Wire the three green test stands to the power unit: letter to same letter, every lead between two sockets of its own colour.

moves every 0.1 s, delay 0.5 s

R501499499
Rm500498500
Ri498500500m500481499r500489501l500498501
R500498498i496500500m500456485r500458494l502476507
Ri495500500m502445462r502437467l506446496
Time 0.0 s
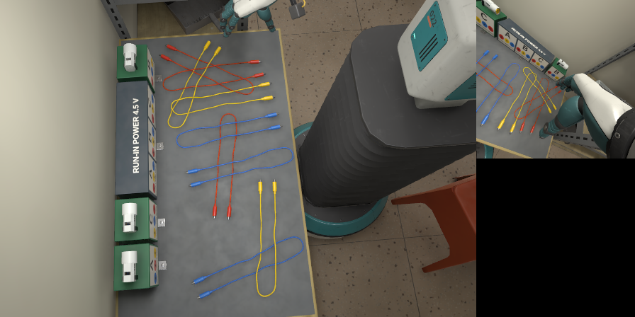C574 R511702394500600500400500493096t515488623i521606624m504606625r487607622l472604602e556593445

Rm502460457r503451448l507440468
Ri498500500m502484470l505463455
Rl501490466
Rm500499494l500500486
Rt500501500i500499500m500500495r500500495l500501494
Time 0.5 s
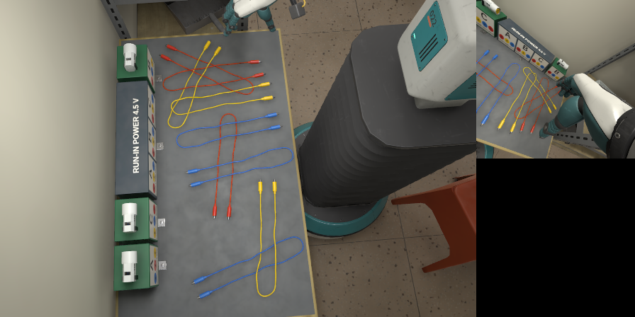C574 R511702394500600500400500493085t515488623i518605624m504571617r487575620l473588608e557593445

R501500500t500512501i500489501
R501501502499500500500t500515501i500487501
R501502506498500499500t500513499i500485495
R500504510497499498500t500511493i500486487
R501506512496499498500t500513484i500487483
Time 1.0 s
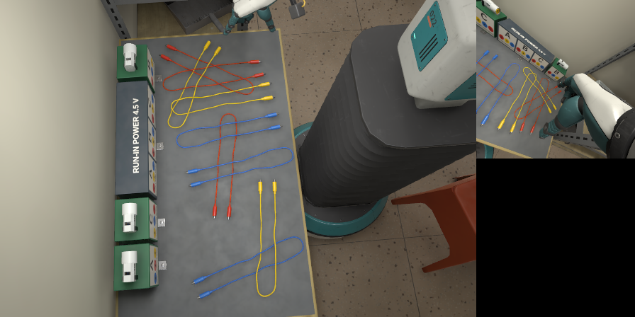C574 R511702394500600500400500493071t515488623i515605624m506544576r490540569l478538562e557593445

R502508513495499499500t501510485i501490489
R503509513494500499500t501510489i501490495
R504511513494499499500t501511496i501491499
R505512513495499499500t501512499i501492500
R505513512495499499500t501509500
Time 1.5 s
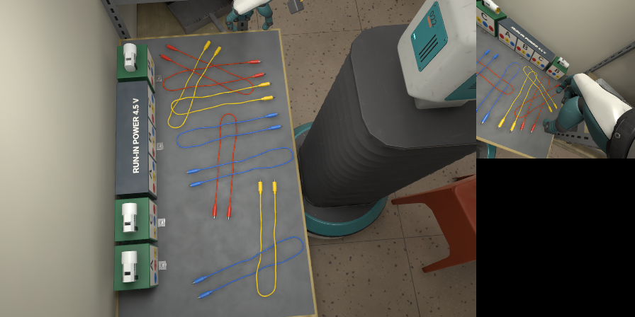C574 R511704398502600496400502492036t516511617i516580612m506544574r490540566l479539560e561601456

R506513511495499499500i501495500
R506514510495499500500t500496499i501495498l500500499
R507515510494500500500t500505496i502487494m500500498r500500498l500500498
R508516509494500501500t500501500i499500500m500500501r500501500l501500500
R509517507494500501500t500502501i499503502m500500501
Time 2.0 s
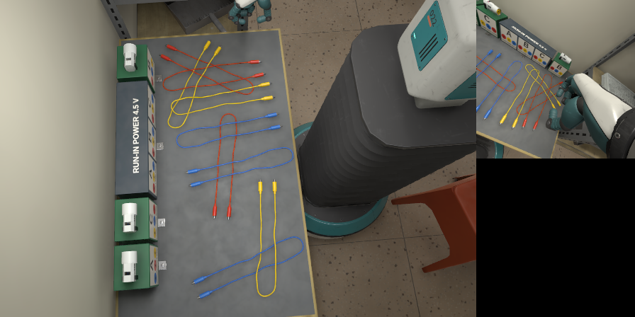C574 R513710405504599486400502491013t517527607i517567608m506544574r490540566l479539560e574620472

R510517506495500501500r500500501l500500501
R510517505495500501500
R511518504495500501500
R511519502495500502500e541549493
R511519501495500502500e533534493
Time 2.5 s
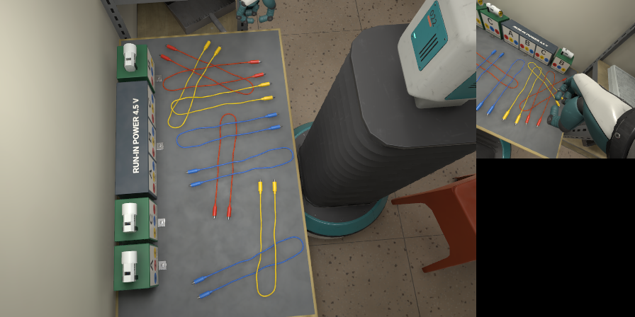C574 R517718410503597476401501490008t517530606i518562607m506544574r490540566l479539559e590642480

R512520499495500502500
R512520498495501502500e533532486
R512520496495501503500e540542479
R512519494495502503500
R513519493495502503500
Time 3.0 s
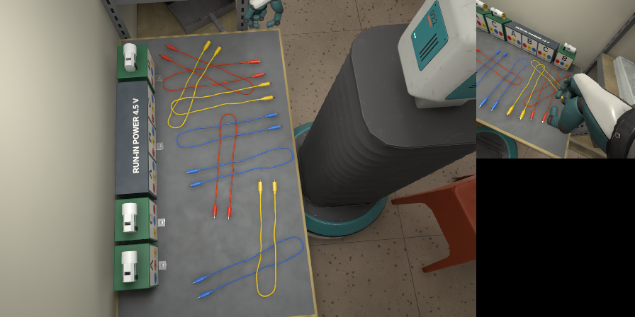C574 R522727412501595468401497490009t517530607i518563608m506544574r490540566l478539560e606660479

R513519492495502503500
R513518491496502504500
R511516490497502504500
R509513491497502503500
R506509492
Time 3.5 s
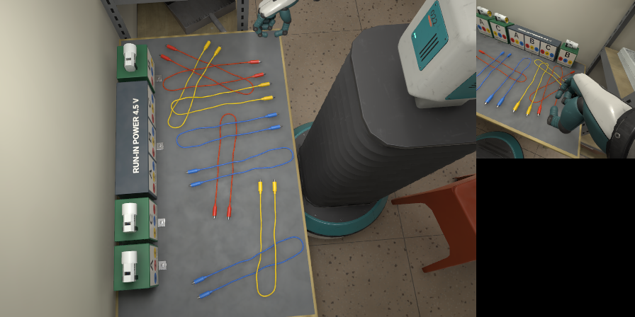C574 R529737411496591460401492492009t517530607i518563608m506544574r490540566l478539560e623679471

R503506495499501501500
hold
R499500499500500500500
hold
hold
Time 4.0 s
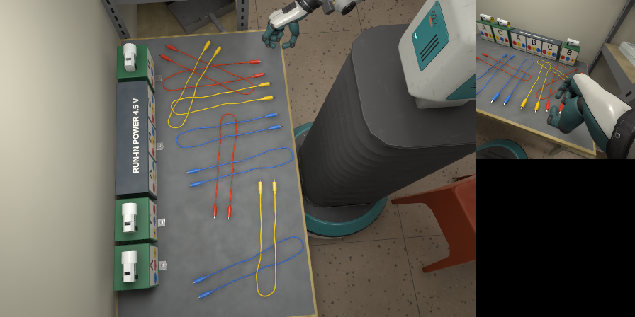C574 R535745406489588454401485496009t517530607i518563608m506544574r490540566l478539560e640694453

hold
hold
R499498497
hold
hold
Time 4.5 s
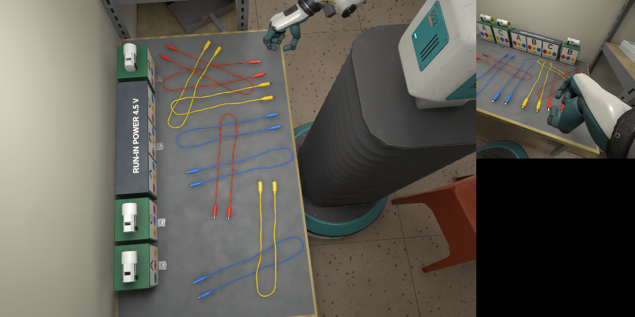C574 R535746406488588454401485497009t517530607i518563608m506544574r490540566l478539560e641695452

hold
B500500501
B501502510
B502504524
B504507541
B505509554
B505510565
B506511571
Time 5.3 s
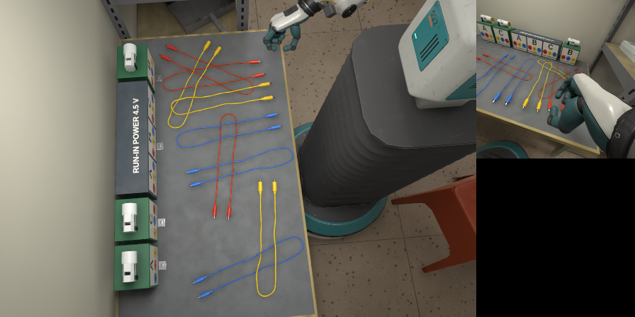C574 R535746406488588454401485497009t517530607i518563608m506544574r490540566l478539560e641695451

B506512573
B506512569
B505510562
B504508552
B503506539
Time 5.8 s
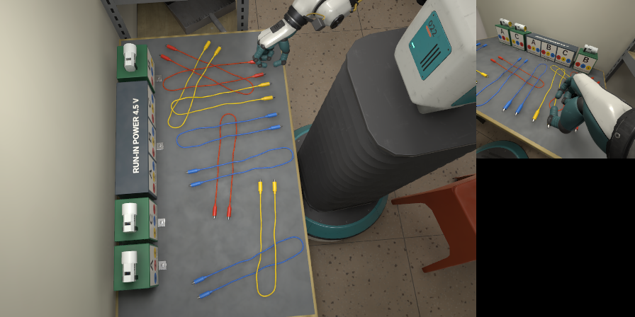C574 R526746389495588452403485482009t517530607i518563608m506544574r490540566l478539560e624695451

B502504523
hold
hold
hold
hold
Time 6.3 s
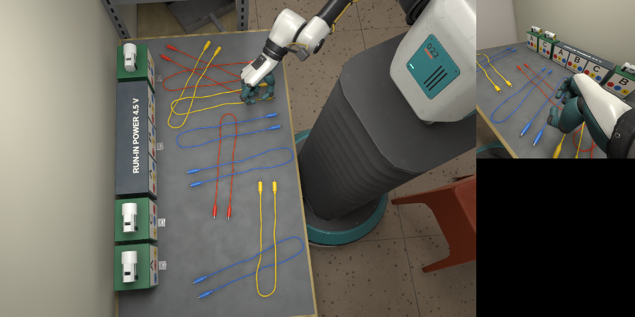C574 R518746360508588453411485458009t517530607i518563608m506544574r490540566l478539560e595695444

hold
hold
R499501500500497500500
R499503502501493499500
R499505505501489498500
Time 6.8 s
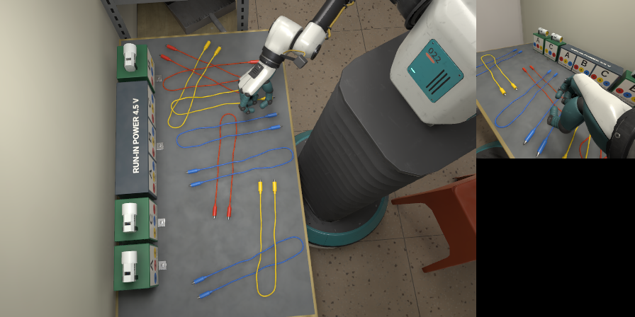C574 R518746358509588453412485455009t517530607i518563608m506544574r490540566l478539560e594695444

R498507506501486498500
R498509509502484498500
R498509510502482498500
R499509512502481498500
R499509514502481498500
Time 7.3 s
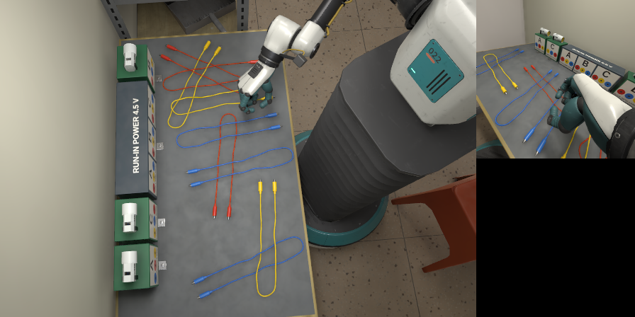C574 R518747359512588454414486450009t517530607i518563608m506544574r490540566l478539560e588690448

R500509517502481499500
R501509518501480499500
R502509518501479498500
R502508517501479498500
R502508516501479499500
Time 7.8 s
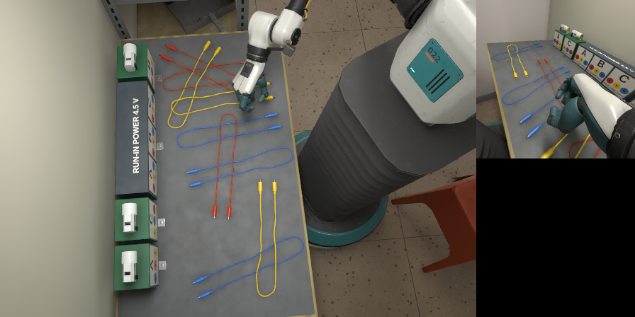C574 R518752365527589462432490427009t517530607i518563608m506544574r490540566l478539560e566675455

R501509516502480499500
R501510515502480499500
R500510515503480499500
R500510515503479499500
R501509515503479499500
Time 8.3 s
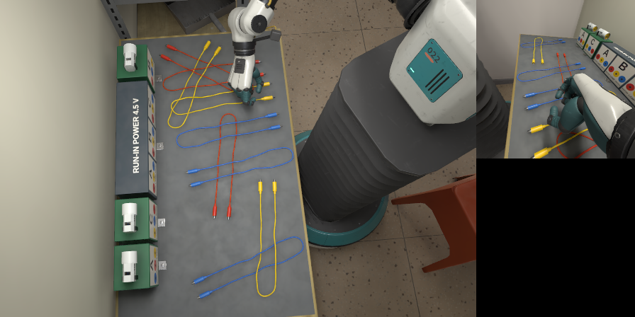C574 R518756374539589475458493410009t517530607i518563608m506544574r490540566l478539560e559674453

R501509514503481500500
R501508513503483500500
R501506511502486500500
R500504508501489500500
R500502504501493500500
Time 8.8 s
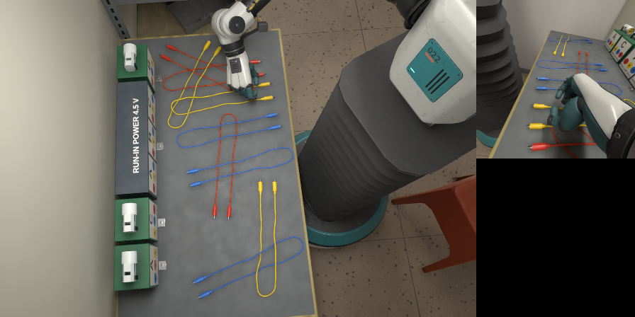C574 R519762383546589493491496400009t517530607i518563608m506544574r490540566l478539560e560689445

hold
hold
hold
hold
hold
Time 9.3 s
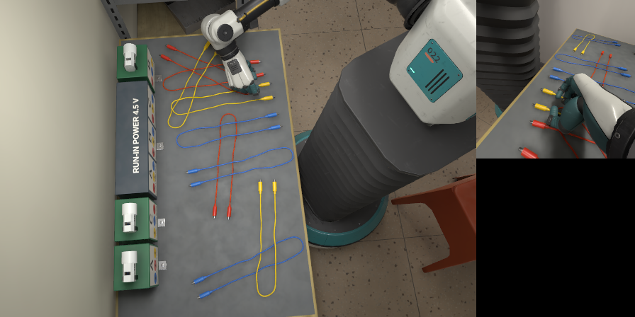C574 R519766390546588509520499402009t517530607i518563608m506544574r490540566l478539560e559699436

R501499500
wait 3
R508501502500500502500
R516503504500500504500
R524506506499500506500
R526508506499500507500
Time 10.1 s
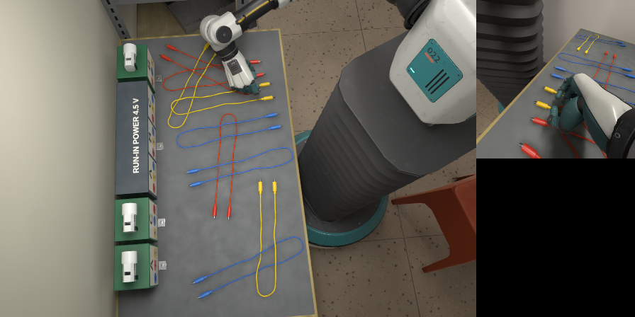C574 R519766391546588510521500402009t517530607i518563608m506544574r490540566l478539560e559699435

R522511505499500506500
R515512503
R507511501499500502500
R502509500
R497505498500500499500
